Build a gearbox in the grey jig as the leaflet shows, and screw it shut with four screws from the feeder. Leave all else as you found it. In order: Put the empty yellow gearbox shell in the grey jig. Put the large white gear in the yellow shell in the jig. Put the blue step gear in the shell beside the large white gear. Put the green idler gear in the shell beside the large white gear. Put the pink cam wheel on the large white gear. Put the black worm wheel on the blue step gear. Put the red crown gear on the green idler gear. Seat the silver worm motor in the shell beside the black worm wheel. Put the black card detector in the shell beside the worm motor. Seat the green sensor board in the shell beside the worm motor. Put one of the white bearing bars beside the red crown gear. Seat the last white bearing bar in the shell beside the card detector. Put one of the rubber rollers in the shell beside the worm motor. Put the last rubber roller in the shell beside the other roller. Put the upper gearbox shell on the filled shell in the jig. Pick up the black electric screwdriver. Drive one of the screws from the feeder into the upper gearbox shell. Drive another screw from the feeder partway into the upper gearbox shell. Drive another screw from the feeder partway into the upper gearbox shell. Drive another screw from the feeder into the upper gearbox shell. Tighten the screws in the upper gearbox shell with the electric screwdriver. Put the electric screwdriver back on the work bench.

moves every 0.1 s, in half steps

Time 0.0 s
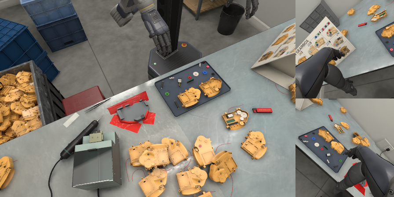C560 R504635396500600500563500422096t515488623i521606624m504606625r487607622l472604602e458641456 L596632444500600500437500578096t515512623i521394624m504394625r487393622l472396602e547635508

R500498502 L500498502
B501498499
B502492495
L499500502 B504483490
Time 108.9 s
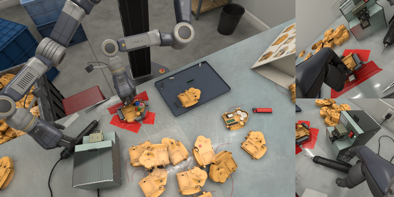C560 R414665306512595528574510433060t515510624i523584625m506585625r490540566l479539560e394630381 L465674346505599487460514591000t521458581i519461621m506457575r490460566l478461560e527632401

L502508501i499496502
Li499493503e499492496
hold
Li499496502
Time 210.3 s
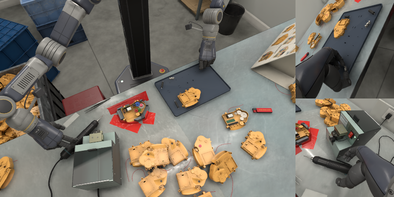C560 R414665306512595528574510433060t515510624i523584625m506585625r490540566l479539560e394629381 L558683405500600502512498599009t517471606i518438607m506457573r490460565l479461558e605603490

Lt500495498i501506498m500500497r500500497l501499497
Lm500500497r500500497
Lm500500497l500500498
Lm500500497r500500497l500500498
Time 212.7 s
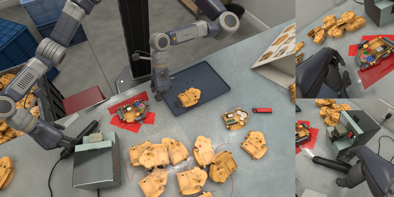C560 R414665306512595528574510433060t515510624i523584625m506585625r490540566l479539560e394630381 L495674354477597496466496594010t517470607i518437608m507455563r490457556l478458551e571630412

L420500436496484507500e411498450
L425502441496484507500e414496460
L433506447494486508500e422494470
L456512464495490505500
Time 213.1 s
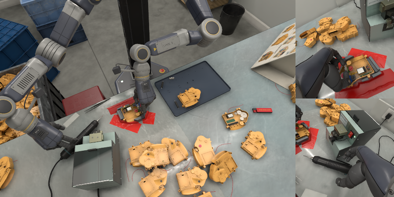C560 R414665306512595528574510433060t515510624i523584625m506585625r490540566l479539560e394630381 L478676340473596491455496589010t517470607i518437608m507455563r490457556l478458551e552629403

L477514481497494503500
L492508492
hold
hold
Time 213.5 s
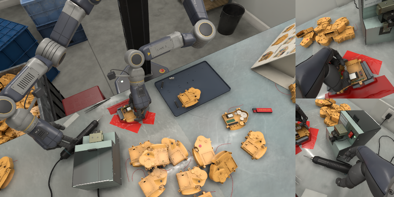C560 R414665306512595528574510433060t515510624i523584625m506585625r490540566l479539560e394630381 L475678337472595489452496588010t517470607i518437608m507455563r490457556l478458551e547629402

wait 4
L503498503
hold
hold
hold
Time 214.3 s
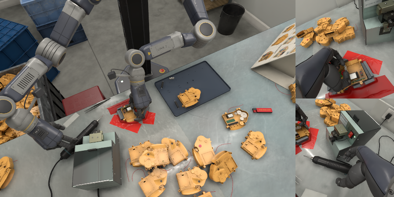C560 R414665306512595528574510433060t515510624i523584625m506585625r490540566l479539560e394630381 L475678337472595489453496588010t517470607i518437608m507455563r490457556l478458551e548629402

L501500504497500505500
L503500503496498509500
L505500503495496514500
L503500503494496516500
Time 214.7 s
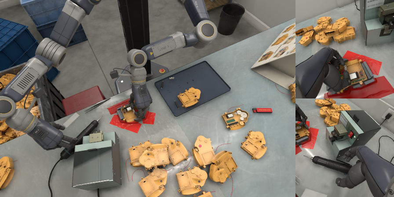C560 R414665306512595528574510433060t515510624i523584625m506585625r490540566l479539560e394630381 L475678337466593486451496587010t517470607i518437608m507455563r490457556l478458551e550632404

L503500503493496514500
L503500503495498512500
hold
L500500502
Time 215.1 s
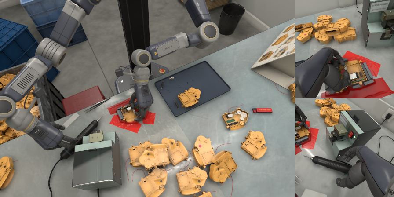C560 R414665306512595528574510433060t515510624i523584625m506585625r490540566l479539560e394630381 L475678337459589482450494587010t517470607i518437608m507455563r490457556l478458551e553635406

L500502502
L500506502
L502506501
L502506501
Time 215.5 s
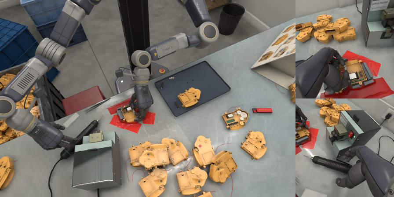C560 R414665306512595528574510433060t515510624i523584625m506585625r490540566l479539560e394630381 L475679337459589482451494587010t517470607i518437608m507455563r490457556l478458551e553635406

hold
hold
Lt499495497
hold
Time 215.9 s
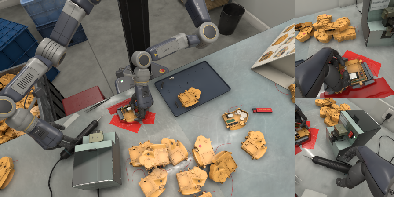C560 R414665306512595528574510433060t515510624i523584625m506585625r490540566l479539560e394630381 L475680337459589482450495587009t517470607i518437608m507455563r490457556l478458551e553636407

hold
L500496502
L500492502
hold
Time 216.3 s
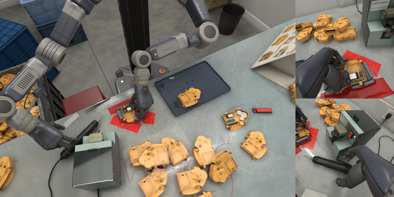C560 R414665306512595528574510433060t515510624i523584625m506585625r490540566l479539560e394630381 L475679337459589482451494587009t517470607i518437608m507455563r490457556l478458551e553635406

hold
hold
L500498502502500500500
L500500502503502497500e498490492
Le500490494
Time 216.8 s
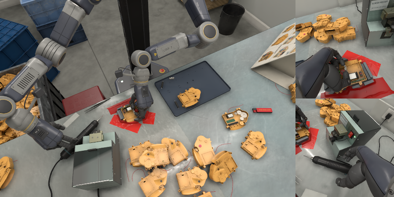C560 R414665306512595528574510433060t515510624i523584625m506585625r490540566l479539560e394630381 L475679337460590484451494587009t517470607i518437608m507455563r490457556l478458551e553634406

hold
L503502503
L503504503
hold
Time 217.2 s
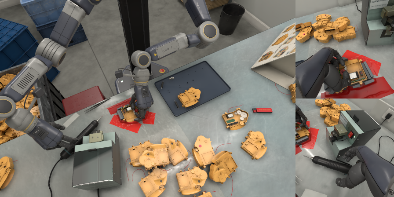C560 R414665306512595528574510433060t515510624i523584625m506585625r490540566l479539560e394630381 L475680337460590484451494587009t517470607i518437608m507455563r490457556l478458551e553634406

hold
L500496502
L500492502
hold
hold
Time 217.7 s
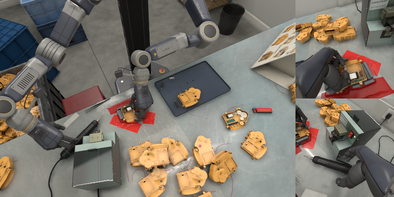C560 R414665306512595528574510433060t515510624i523584625m506585625r490540566l479539560e394630381 L475679337460590484451494587009t517470607i518437608m507455563r490457556l478458551e553634405

hold
L500498502499498502500
L500500502499496502500
L500500502499496502500
L501500504499496502500
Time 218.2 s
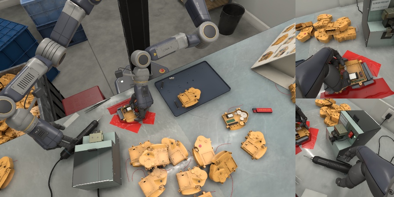C560 R414665306512595528574510433060t515510624i523584625m506585625r490540566l479539560e394630381 L475679337459589482449494586009t517470607i518437608m507455563r490457556l478458551e552635406

hold
hold
L500500502
L500502502
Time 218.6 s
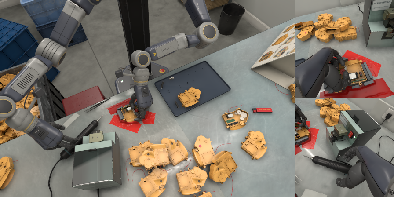C560 R414665306512595528574510433060t515510624i523584625m506585625r490540566l479539560e394630381 L475680337459589482448494585009t517470607i518437608m507455563r490457556l478458551e552635406

L500502502
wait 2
L502496501
L502492501
hold
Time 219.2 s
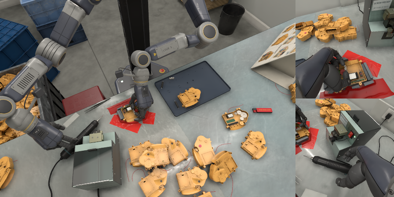C560 R414665306512595528574510433060t515510624i523584625m506585625r490540566l479539560e394630381 L475679337459589482448494585009t517470607i518437608m507455563r490457556l478458551e552635406

L500496502
hold
hold
L500500502
L500500502501500498500
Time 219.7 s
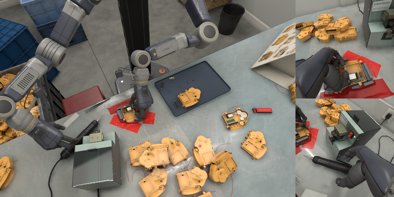C560 R414665306512595528574510433060t515510624i523584625m506585625r490540566l479539560e394630381 L475679337459589482448494585009t517470607i518437608m507455563r490457556l478458551e552635406

L500500502
hold
L503502503
L503504503
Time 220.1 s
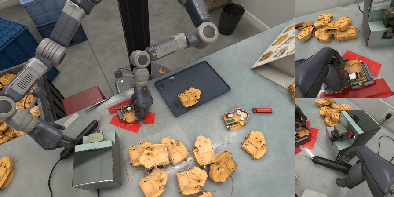C560 R414665306512595528574510433060t515510624i523584625m506585625r490540566l479539560e394630381 L475680337460590482448494585009t517470607i518437608m507455563r490457556l478458551e552635406

hold
L500500502
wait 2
L500496502
L500492502
L500492502
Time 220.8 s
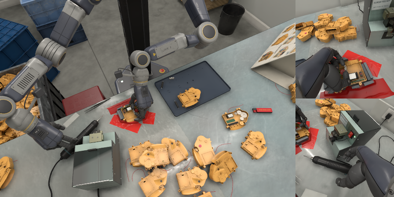C560 R414665306512595528574510433060t515510624i523584625m506585625r490540566l479539560e394630381 L475679337460590482448494585009t517470607i518437608m507455563r490457556l478458551e552635406

hold
hold
L500500502
L500502502498500500500
hold
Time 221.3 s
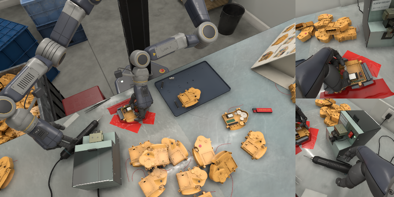C560 R414665306512595528574510433060t515510624i523584625m506585625r490540566l479539560e394630381 L475679337460590482448494585009t517470607i518437608m507455563r490457556l478458551e552635406

hold
L502500501
L502502501
hold
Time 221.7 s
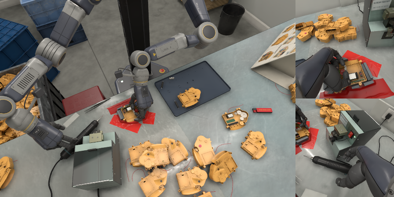C560 R414665306512595528574510433060t515510624i523584625m506585625r490540566l479539560e394630381 L475680337459590482448494585009t517470607i518437608m507455563r490457556l478458551e552635406

hold
hold
L501496504
L501492504
L500492502
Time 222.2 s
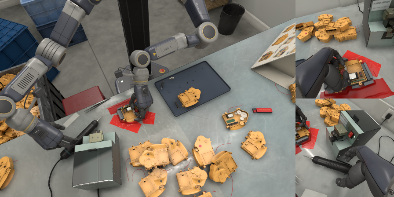C560 R414665306512595528574510433060t515510624i523584625m506585625r490540566l479539560e394630381 L475679337459590482448494585009t517470607i518437608m507455563r490457556l478458551e552635406

hold
hold
L500500502
L500502502
hold
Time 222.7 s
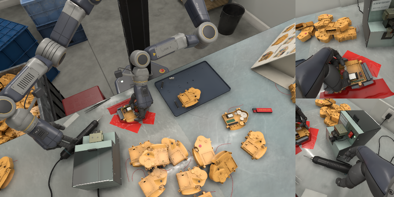C560 R414665306512595528574510433060t515510624i523584625m506585625r490540566l479539560e394630381 L475679337460590482448494585009t517470607i518437608m507455563r490457556l478458551e552635406

hold
L503500503
L503502503
L500502502
hold
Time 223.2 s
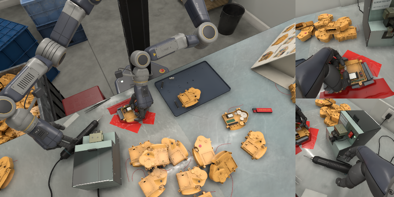C560 R414665306512595528574510433060t515510624i523584625m506585625r490540566l479539560e394630381 L475680337460590482448494585009t517470607i518437608m507455563r490457556l478458551e552635406

hold
hold
Lt500498499i501504499
Lt500499500i500501500
Lt500502500i500498500
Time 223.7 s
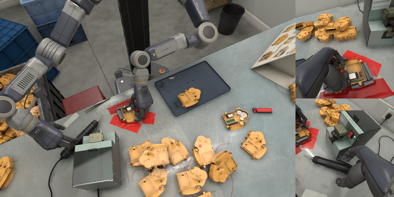C560 R414665306512595528574510433060t515510624i523584625m506585625r490540566l479539560e394630381 L475680337460590482448494585009t517470607i518437609m507455563r490457556l478458551e552635406

Lt500503500i500497500
hold
Lt500501500
Lt500499500
Lt500499500i499500500
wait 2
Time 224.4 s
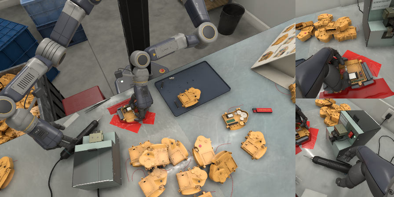C560 R414665306512595528574510433060t515510624i523584625m506585625r490540566l479539560e394630381 L475680337460590482448494585013t517472607i517435609m507455563r490457556l478458551e552635406

L502490501e503490495
L503480503
L506468507500506500500i500499500m500501504r500501504l501502502
L509462512501514498500t500503500i500497499m500502507l500501503
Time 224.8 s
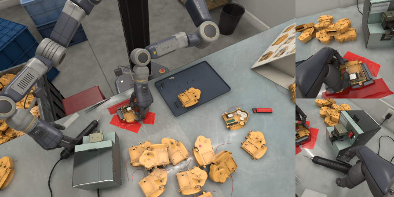C560 R414665306512595528574510433060t515510624i523584625m506585625r490540566l479539560e394630381 L475676337459590482450494586012t517472607i517434609m507455563r490457557l478458551e553633405

L519470518503524495500m500501508r500502507l501502506
L525486525502532493500m500500507l500500504e546486511
L528496528502536491500m500500505r500500503l500501502
L528498530502536491500r500500502l500500502
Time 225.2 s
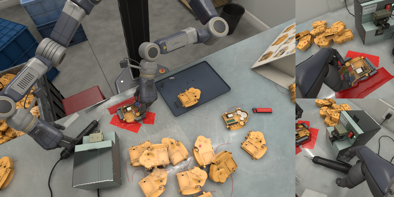C560 R414665306512595528574510433060t515510624i523584625m506585625r490540566l479539560e394630381 L480672342461592493470495595016t517475607i517432608m507456572r490459563l478460556e563631408

L526498530502536491500r500500502
L526498529502536491500
L528498528500536492500r500500502l500500501e544482518
L528498530500536492500r500501501l500500501
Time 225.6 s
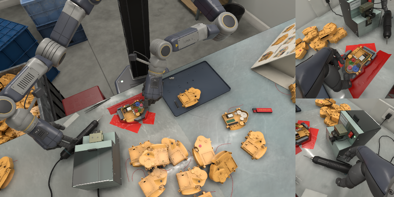C560 R414665306512595528574510433060t515510624i523584625m506585625r490540566l479539560e394630381 L486672349467594503497496600016t517475607i517432608m507457574r490459565l478460558e572628412

L528498530500538492500
L526498530498538492500m500500501
L526498530498536492500l501501501
L526500530498536492500e529480517
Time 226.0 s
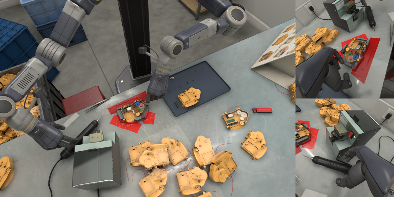C560 R414665306512595528574510433060t515510624i523584625m506585625r490540566l479539560e394630381 L492672355476596511525496597016t517475607i517432608m506457574r490460566l478460559e580625416

L526500530496536493500e529478517
L526498530496538493500
L527500532496538493500
L526498530494536493500
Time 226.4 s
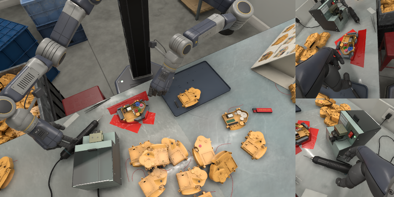C560 R414665306512595528574510433060t515510624i523584625m506585625r490540566l479539560e394630381 L499672362485598513551496586016t517475607i517432608m506457575r490460566l479461560e586621421

L526498530494536493500
L527500532494536493500
L527500532494538493500e520492522
L527500532493538496500e518494522
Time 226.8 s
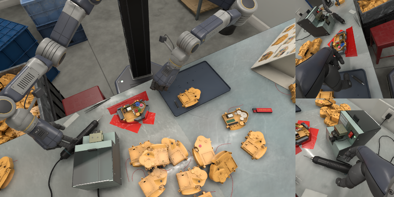C560 R414665306512595528574510433060t515510624i523584625m506585625r490540566l479539560e394630381 L505672369494599511573497568016t517475607i517432608m506457575r490460566l479461560e591620426

L527500532493536496500e519498524
L529498532493536496500e517502525
L529498532493538496500e515504525
L527500534491538498500e513504526
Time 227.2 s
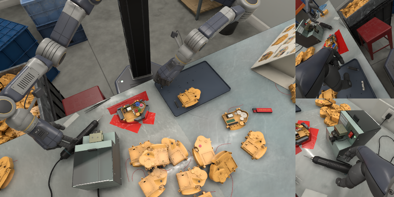C560 R414665306512595528574510433060t515510624i523584625m506585625r490540566l479539560e394630381 L511672375499600506589498545016t517475607i517432608m506457575r490460566l479461560e595620432

L532506537491534498500
L535512541493530498500
L529516534496520499500
L523518525498510499500
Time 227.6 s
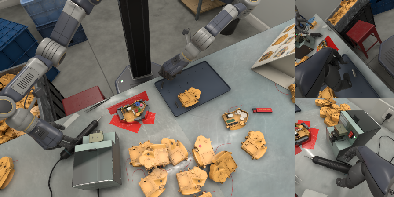C560 R414665306512595528574510433060t515510624i523584625m506585625r490540566l479539560e394630381 L518675383501600501597499525016t517475607i517432608m506457575r490460566l479461560e598622440

L514510513
L503502505
hold
hold
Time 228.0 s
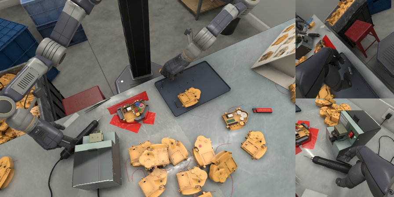C560 R414665306512595528574510433060t515510624i523584625m506585625r490540566l479539560e394630381 L520676384502600500597498523016t517475607i517432608m506457575r490460566l479461560e599623442

L501508504
L501518506
L501524506
L503524503
